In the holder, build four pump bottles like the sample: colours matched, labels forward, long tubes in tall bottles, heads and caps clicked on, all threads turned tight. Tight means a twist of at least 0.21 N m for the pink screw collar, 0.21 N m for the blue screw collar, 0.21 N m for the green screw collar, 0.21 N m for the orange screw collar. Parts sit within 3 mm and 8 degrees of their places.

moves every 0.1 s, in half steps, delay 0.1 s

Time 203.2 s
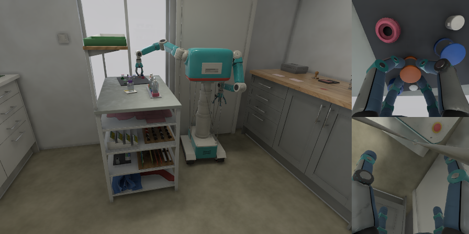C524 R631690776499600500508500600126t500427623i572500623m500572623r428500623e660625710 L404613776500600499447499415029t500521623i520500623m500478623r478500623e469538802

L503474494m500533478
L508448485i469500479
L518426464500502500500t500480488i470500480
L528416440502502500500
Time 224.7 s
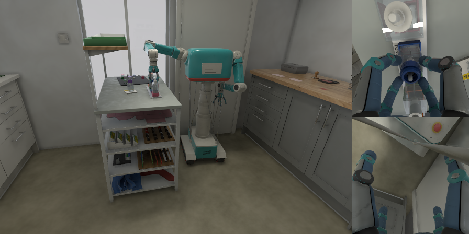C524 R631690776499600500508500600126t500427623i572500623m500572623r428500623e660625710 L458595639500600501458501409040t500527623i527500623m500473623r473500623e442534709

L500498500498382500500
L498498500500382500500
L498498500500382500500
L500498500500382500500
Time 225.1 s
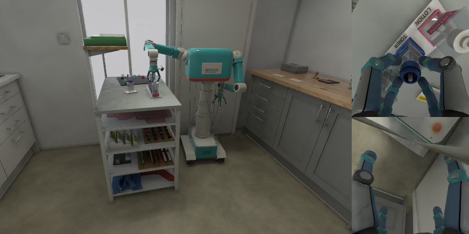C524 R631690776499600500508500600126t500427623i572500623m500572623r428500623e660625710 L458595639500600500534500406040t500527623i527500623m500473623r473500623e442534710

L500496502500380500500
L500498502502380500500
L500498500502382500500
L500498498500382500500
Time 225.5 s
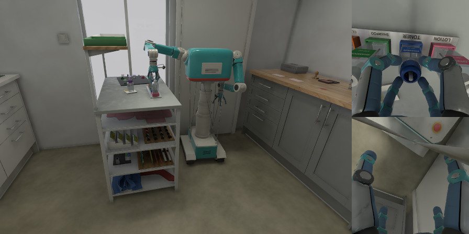C524 R631690776499600500508500600126t500427623i572500623m500572623r428500623e660625710 L458595639500600500594500467040t500527623i527500623m500473623r473500623e442534710

L500498500500380500500
L500498502500380500500
L500498500500382500500
L500498500500382500500
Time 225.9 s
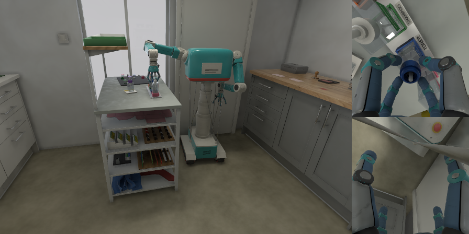C524 R631690776499600500508500600126t500427623i572500623m500572623r428500623e660625710 L458595639500600500585500552040t500527623i527500623m500473623r473500623e442534710

L500498500500390500500t500495500i494500500m500505500r504500500
L500498500500406500500
L500498500500436500500t500495500i494500500m500505500r504500500
L500498500502470500500t500496500m500504500r505500500
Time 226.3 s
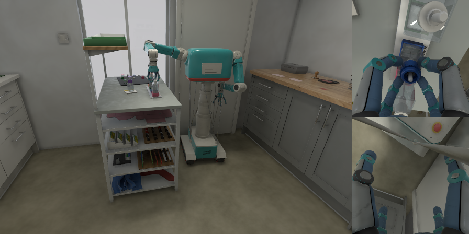C524 R631690776499600500508500600126t500427623i572500623m500572623r428500623e660625710 L458595639500600499523501597034t500524623i524500624m500476623r475500623e442534710

Lt500498499i496500498m500503499r503500499
L500498500500500500500t500493497i488500495m500511495r510500496
Lt500489494i482500491m500517491r516500492
Lt500488494i482500491m500518491r517500492
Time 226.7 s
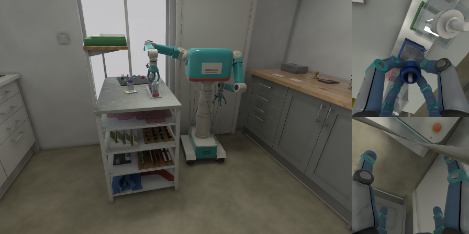C524 R631690776499600500508500600126t500427623i572500623m500572623r428500623e660625710 L458595639500600500509500600029t500521623i520500623m500479623r478500623e442535710

L502496500500518500500t500488494i482500491m500518491r517500492
L502496500500548500500i481500491r517500492
L500498500500578500500m500519491r518500492
L500498500500602500500t500487494i481500490r518500491
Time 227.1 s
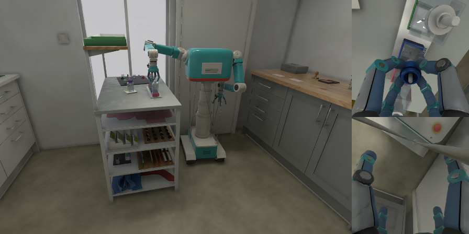C524 R631690776499600500508500600126t500427623i572500623m500572623r428500623e660625710 L458595639500600500526500597027t500520622i519500622m500480622r479500622e442535710

L500498500500614500500i480500490m500520490
L500498500500618500500r519500491
L500498500500620500500t500486493i479500489r519500490
L500498500500620500500m500521489r520500490
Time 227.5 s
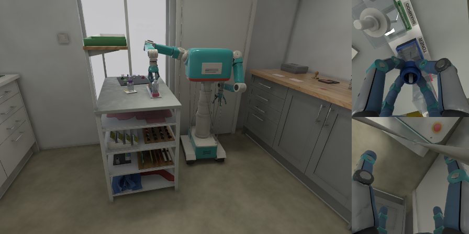C524 R631690776499600500508500600126t500427623i572500623m500572623r428500623e660625710 L458595639500600500587500548026t500520622i519500622m500480622r479500622e442534710

L500498500500620500500
L500498500500620500500t500485493i478500488m500522489r521500489
L500498500500620502500
L500498500500618502500t500485492i477500487m500523488
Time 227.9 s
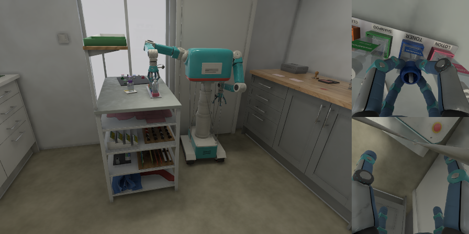C524 R631690776499600500508500600126t500427623i572500623m500572623r428500623e660625710 L458595639501600500593499462026t500520622i519500622m500480622r479500622e442534710

L500500500500618500500t500484492m500523487r522500488
L500500500500620500500
L500498500500620500500
L500498500500620500500
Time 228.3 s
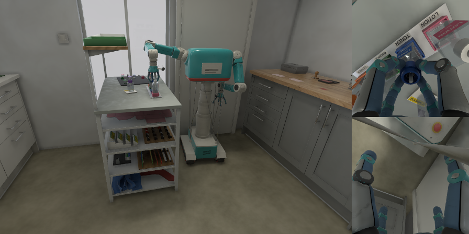C524 R631690776499600500508500600126t500427623i572500623m500572623r428500623e660625710 L458596639501600500530500405026t500520622i519500622m500480622r480500622e442534709

L500498500500620502500
L500498500500620502500
L500498500500618500500
L500498500498618500500
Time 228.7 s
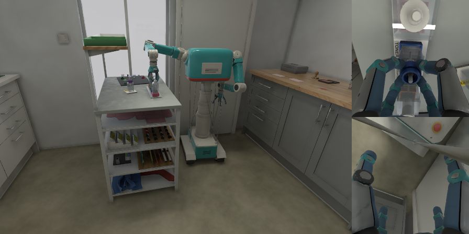C524 R631690776499600500508500600126t500427623i572500623m500572623r428500623e660625710 L458596639500600500445500417026t500520622i519500622m500480622r480500622e442534709

L500498500500620500500
L500498500500620500500
L500500500500620500500
L500500502500620500500
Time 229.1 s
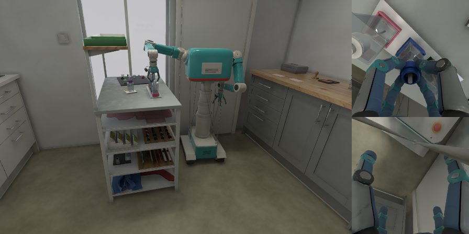C524 R631690776499600500508500600126t500427623i572500623m500572623r428500623e660625710 L458596639501600500400501490026t500520622i519500622m500480622r480500622e442534709

L500498500500610500500
L500498500500594500500
L500498500500566500500t500492496i488500494m500512494r512500495
L500496500500532500500t500499500i499500500m500501500r501500500
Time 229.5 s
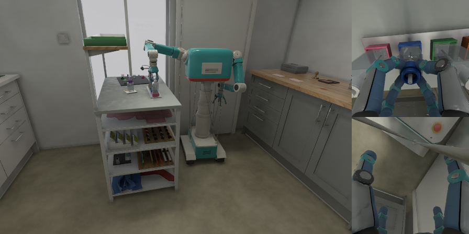C524 R631690776499600500508500600126t500427623i572500623m500572623r428500623e660625710 L458596639501600499424501565026t500520622i519500622m500480622r480500622e442534710

L500496500500492500500t500501500i501500500m500499500r499500500
L500496500500452500500t500503500i502500500m500498500r498500500
L500498500500418500500t500503500i503500500m500497500r497500500
L500498500500396500500
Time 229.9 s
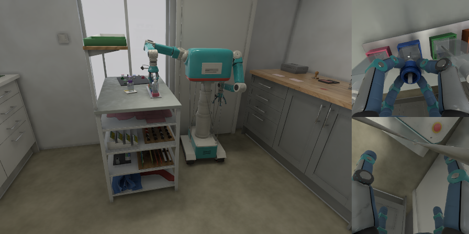C524 R631690776499600500508500600126t500427623i572500623m500572623r428500623e660625710 L458596639501600500422501563031t500522623i522500623m500478623r477500622e442534710

L500498500500386500500
L500498500500382500500t500502500i503500500m500498500r499500500
L500498500500380500500t500502500i503500500m500498500r498500500
L500498500500380500500t500502500i503500500m500498500
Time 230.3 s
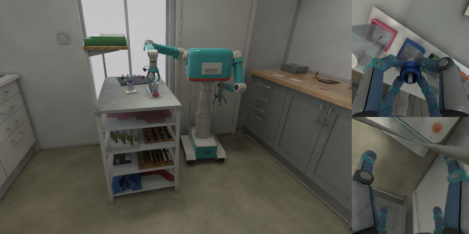C524 R631690776499600500508500600126t500427623i572500623m500572623r428500623e660625710 L458596639501600500403501476036t500525623i525500623m500475623r475500623e442534710

L500498500500382500500
L500498502500382500500t500501500
L500498500500380500500m500499500
L500498500500380500500
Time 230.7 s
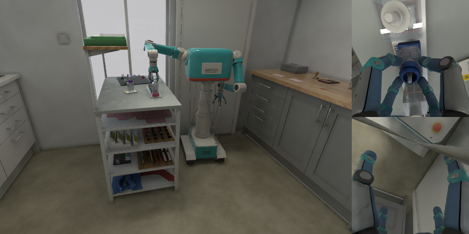C524 R631690776499600500508500600126t500427623i572500623m500572623r428500623e660625710 L458596639501600500448500415039t500526623i527500623m500474623r474500623e442534709

L500498500500382500500
L500498500500382500500
L500498500500382500500
L500498500500380500500
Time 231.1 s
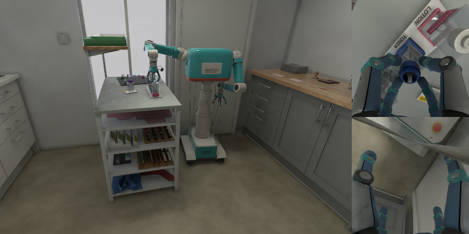C524 R631690776499600500508500600126t500427623i572500623m500572623r428500623e660625710 L458596639500600500533500405040t500527623i527500623m500473623r473500623e442534709

L500498500500380500500
L500498502500382500500
L500498502500382500500
L500498500500380500500
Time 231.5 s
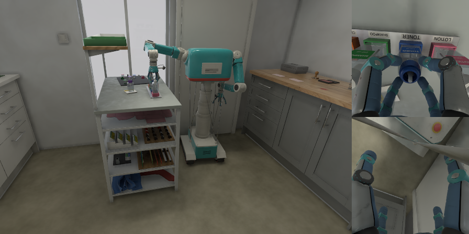C524 R631690776499600500508500600126t500427623i572500623m500572623r428500623e660625710 L458596639500600500594500465040t500527623i527500623m500473623r473500623e442534710

L500498498500380500500
L500496498502382500500
L502496500502382500500
L502498502500382500500
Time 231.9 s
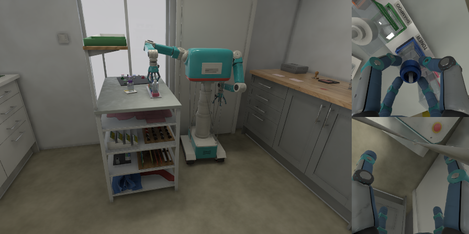C524 R631690776499600500508500600126t500427623i572500623m500572623r428500623e660625710 L458596639500600500580500560040t500527623i527500623m500473623r473500623e442535709

L500500502500390500500t500496500i496500500m500504500r504500500
L498498500500406500500
L500498500500436500500t500496500i496500500m500504500
L500498500500470500500t500496500i495500500m500504500r504500500
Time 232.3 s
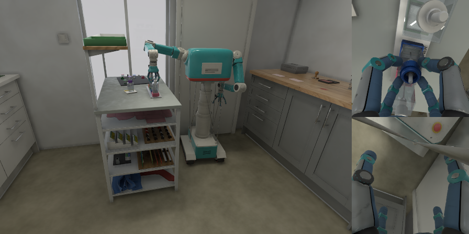C524 R631690776499600500508500600126t500427623i572500623m500572623r428500623e660625710 L458596639500600500524500597035t500524623i525500623m500475623r476500623e442535710

L500498500t500499500i498500500m500502500r502500500
Lt500493497i489500496m500510496r510500496
Lt500487494i480500490m500519491r519500491
L500498500500518500500t500483491i476500486m500524487r524500487
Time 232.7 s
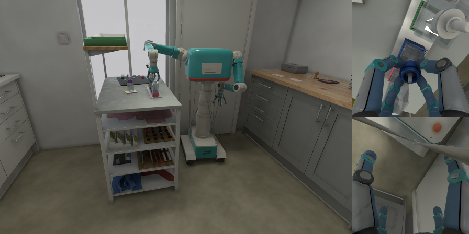C524 R631690776499600500508500600126t500427623i572500623m500572623r428500623e660625710 L458596639500600500510500599030t500522623i522500623m500478623r479500622e442535710

L500498500500548500500i477500487r522500488
L500498500500578500500t500485492m500522488
L500498500500602500500
L500498500500614500500
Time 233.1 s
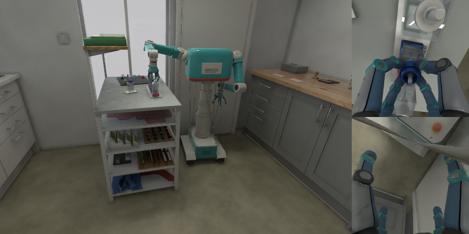C524 R631690776499600500508500600126t500427623i572500623m500572623r428500623e660625710 L458596639500600500542500591026t500520622i520500622m500480622r480500622e442535710

L500498500500618500500
L500498500500618500500
L500498500500620500500
L500498500500620500500
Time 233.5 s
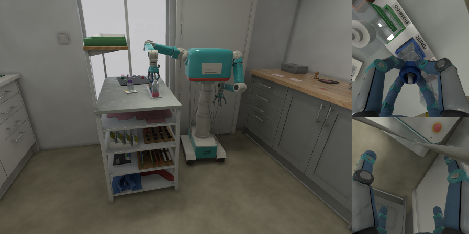C524 R631690776499600500508500600126t500427623i572500623m500572623r428500623e660625710 L458596639500600500599500516026t500520622i520500622m500480622r480500622e442535709

L500498500500618500500
L500498500500618500500
L500498500500620500500
L500498500500620500500
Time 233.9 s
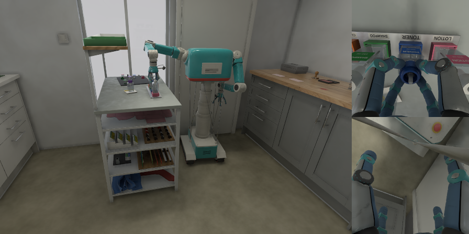C524 R631690776499600500508500600126t500427623i572500623m500572623r428500623e660625710 L458596639501600500582500443026t500520622i520500622m500480622r480500622e442535709

L500498500500618502500
L500498500500618502500
L500498500500620500500
L500498500498620500500
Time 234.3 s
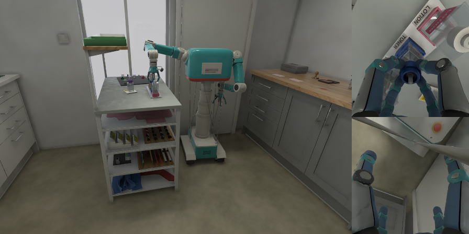C524 R631690776499600500508500600126t500427623i572500623m500572623r428500623e660625710 L458596639500600500508500400026t500520622i520500622m500480622r480500622e442534709

L500498500498620500500
L500498500500618500500
L500498500500618500500
L500500500500620502500
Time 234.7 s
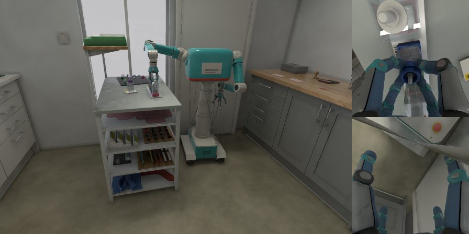C524 R631690776499600500508500600126t500427623i572500623m500572623r428500623e660625710 L458597639501600500428500431026t500520622i520500622m500480622r480500622e442534709

L500500500500620500500
L500498500500618500500
L500498500500620500500
L500498500500610500500
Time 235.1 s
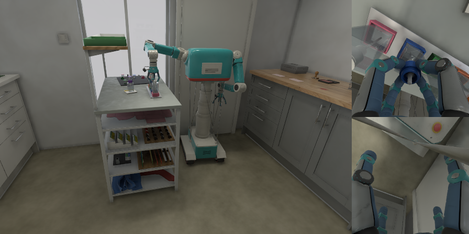C524 R631690776499600500508500600126t500427623i572500623m500572623r428500623e660625710 L458597639501600500401501512026t500520622i520500622m500480622r480500622e442534709

L500498500500594500500
L500498500500566500500t500492497i488500495m500512495r512500495
L500498500500532500500t500501500i499500500m500501500r501500500
L500498500500492500500t500501500i501500500m500499500r499500500
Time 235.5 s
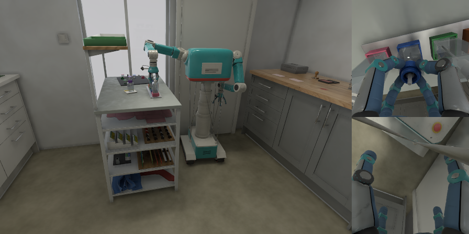C524 R631690776499600500508500600126t500427623i572500623m500572623r428500623e660625710 L458597639501600500431501572027t500520622i520500622m500480622r480500622e442534710

L500498500500452500500t500502500i502500500m500497500r498500500
L500498500500420500500t500502500i502500500r498500500
L500498500500396500500
L500498500500386500500
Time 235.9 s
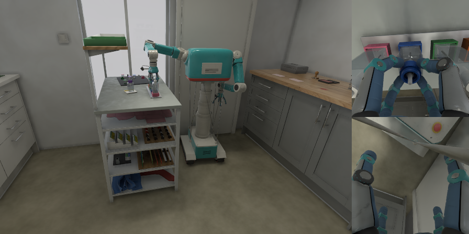C524 R631690776499600500508500600126t500427623i572500623m500572623r428500623e660625710 L458597639501600500413501549033t500523622i523500623m500477622r477500622e442534710

L500498500500382500500t500502500i502500500m500498500r498500500
L500498500500382500500i503500500r498500500
L500498500500382500500m500497500r497500500
L500498502500382500500t500502501m500498501
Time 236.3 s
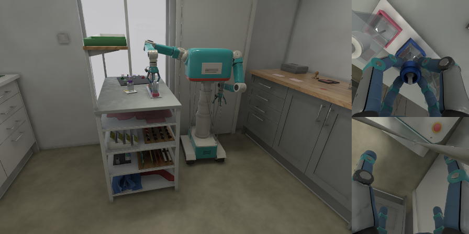C524 R631690776499600500508500600126t500427623i572500623m500572623r428500623e660625710 L458597639501600500410500455037t500525622i525500623m500475622r475500622e442534709

L500498502500380500500m500498501r498500501
L500498500500380500500
L500498500500382500500i501500500
L500498500500382500500
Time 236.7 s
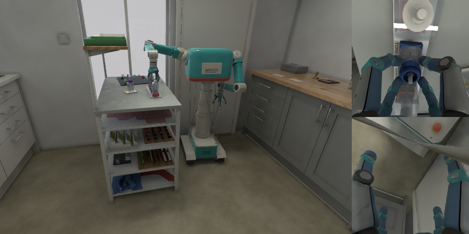C524 R631690776499600500508500600126t500427623i572500623m500572623r428500623e660625710 L458597639500600500478500402040t500527623i526500623m500473623r473500623e442534709

L500498500500382500500
L500498500500382500500
L500498500500382498500
L500498500500382498500
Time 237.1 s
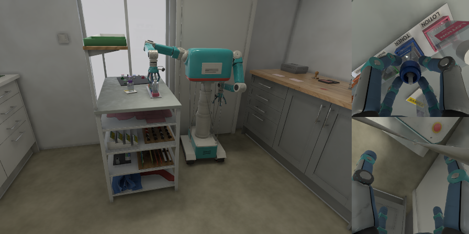C524 R631690776499600500508500600126t500427623i572500623m500572623r428500623e660625710 L458597639500600500552500414040t500527623i527500623m500473623r473500623e442534709

L500498500500382500500
L500498500500390500500t500495500i496500500m500505500r506500500
L500498500500406500500
L500498500500436500500t500495500i496500501m500505500r506500500
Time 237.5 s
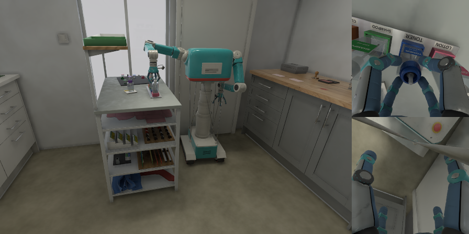C524 R631690776499600500508500600126t500427623i572500623m500572623r428500623e660625710 L458597639500600500599499483039t500526623i527500623m500474623r474500624e442535710

L500496500500470500500t500496500i496500501m500504500
Lt500496499i495500499m500506498r506500498
Lt500489495i486500493m500515493r515500493
Lt500484492i479500488m500522488r523500488
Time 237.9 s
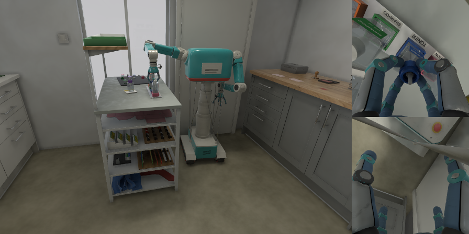C524 R631690776499600500508500600126t500427623i572500623m500572623r428500623e660625710 L458597639501600500599499513029t500521624i522500624m500478623r479500624e442535709

L500498500500516500500t500488494i484500492m500517492r517500492
L500498500500544500500t500488494i483500492m500518491r518500491
L500498500500570500500t500486493i481500491m500520490r520500489
L500498500500592500500t500485492i480500489m500522488r522500488
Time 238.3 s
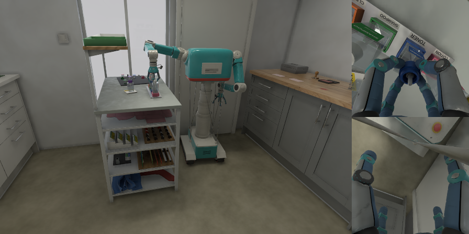C524 R631690776499600500508500600126t500427623i572500623m500572623r428500623e660625710 L458597639501600500600499498026t500520623i521500622m500480622r481500623e442535709

L500498500500602500500
L500498500500606500500i479500489
L500498500500608500500t500484491i478500488m500523487r523500487
L500500502500608500500m500524487
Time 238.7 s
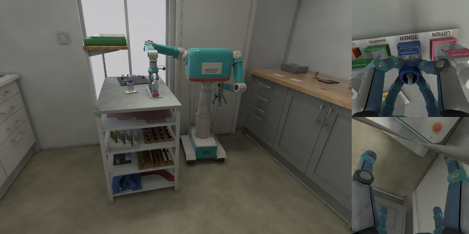C524 R631690776499600500508500600126t500427623i572500623m500572623r428500623e660625710 L458597639501600500573499432026t500520622i521500622m500480622r481500622e442535709

L500500502500606500500
L500498500500606500500
L500498500500606500500
L502498500500606500500
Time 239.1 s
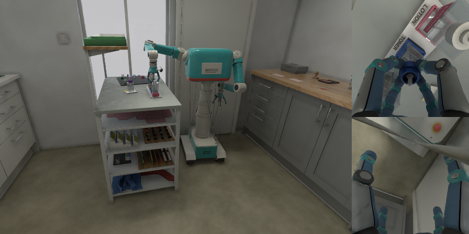C524 R631690776499600500508500600126t500427623i572500623m500572623r428500623e660625710 L458597639501600500503500400026t500519622i521500622m500480622r481500622e442534710

L502498500500608500500
L500498500500608500500
L500498500500606500500
L500498500500606500500
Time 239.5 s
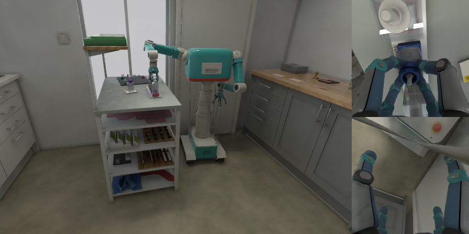C524 R631690776499600500508500600126t500427623i572500623m500572623r428500623e660625710 L458597639501600500431500428026t500519622i521500622m500480622r481500622e442534710

L500498500500598500500
L500498500500584500500
L500498500500558500500
L500498500500528500500
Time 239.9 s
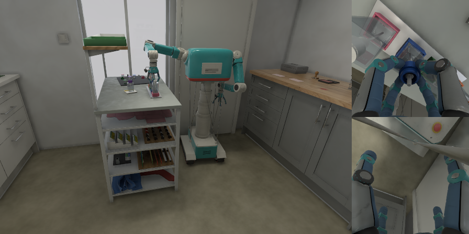C524 R631690776499600500508500600126t500427623i572500623m500572623r428500623e660625710 L458597639501600500400501491026t500519622i521500622m500480622r481500622e442534710

hold
hold
L500498498500532500500t500482491i476500487m500526485r526500485
L500498498500558500500t500481489i474500485m500528483r528500483
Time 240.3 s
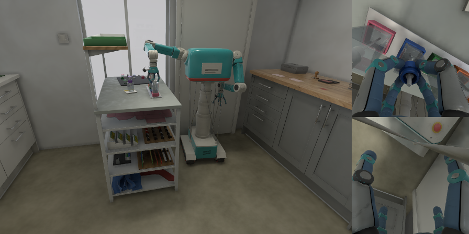C524 R631690776499600500508500600126t500427623i572500623m500572623r428500623e660625710 L458597639501600500400501503026t500520622i521500622m500480622r481500622e442534710

L500498498500544500500t500480489
hold
hold
hold
